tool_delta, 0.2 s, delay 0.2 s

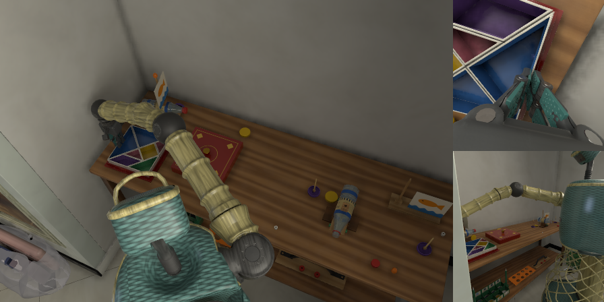R -628 1524 1147, 4 100 -2, -92 5 39, 5. Camera 2309, -6 82 57, 100 8 0

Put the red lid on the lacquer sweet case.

R501499494500500500515
